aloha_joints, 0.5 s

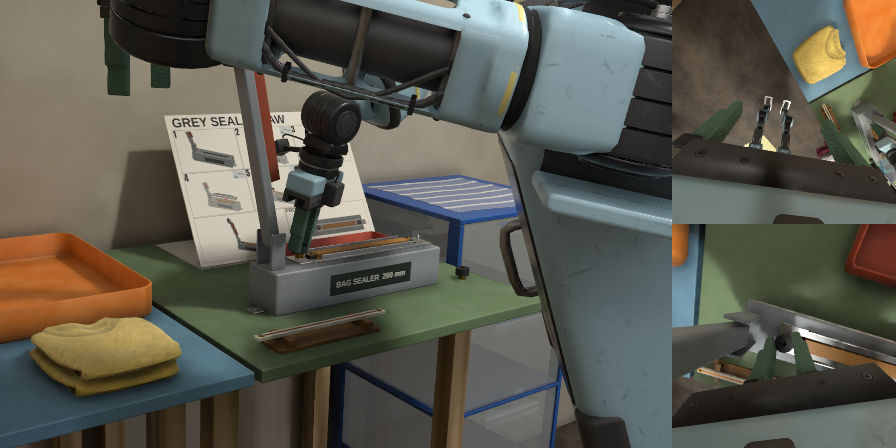R joints -33 104 28 124 71 -59 67, 394 -408 103, 21 -5 -98, -28 -96 -1, 23. L joints 118 9 -70 76 -86 113 -110, 496 20 379, 0 0 -100, 0 -100 0, 110. Torso joints 465. Base. Camera 177 869 441, 12 -97 -23, -99 -13 4
[2.061, 0.152, -1.222, 1.328, -1.501, 1.969, -1.924, 1.00, -0.571, 1.819, 0.485, 2.162, 1.242, -1.021, 1.164, 0.21, 0.465, 0.000, 0.000, 0.000]

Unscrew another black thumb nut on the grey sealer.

[2.062, 0.151, -1.222, 1.327, -1.500, 1.970, -1.924, 1.00, -0.481, 1.752, 0.414, 2.077, 1.471, -0.932, 0.080, 0.17, 0.465, 0.000, 0.000, 0.000]
